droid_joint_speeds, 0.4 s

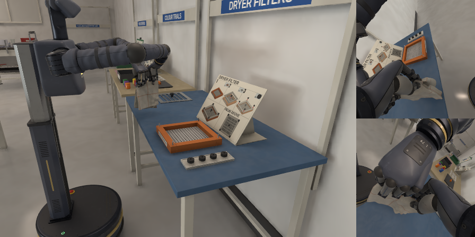R joints 98 17 -98 74 132 -70 -66, 520 31 1077, 0 0 -100, -43 90 0, 0, tips 16 38 125, 23 53 126, 3 51 125, -13 47 122, -27 49 109. L joints 99 35 -94 119 83 -53 24, 436 -9 1078, 0 0 -100, -43 90 0, 0, tips 14 -41 124, 24 -52 126, 5 -53 126, -13 -48 122, -27 -49 109. Torso joints 743. Base. Camera 265 -1396 1388, 27 90 -36, 96 -28 0

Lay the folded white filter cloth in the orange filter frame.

[-0.02, 0.00, 0.00, -0.05, 0.01, -0.03, -0.04, 1.00, 0.000, 0.000, 0.000, 0.000, 0.000, 0.000, 0.000, 0.000, 0.000, 0.000, 0.000, 0.000, 0.000, 0.000, 0.000, -0.01, -0.03, 0.00, -0.05, 0.02, 0.00, -0.03, 1.00, 0.000, 0.000, 0.000, 0.000, 0.000, 0.000, 0.000, 0.000, 0.000, 0.000, 0.000, 0.000, 0.000, 0.000, 0.000, 0.000, 0.091, -0.004, -0.222]
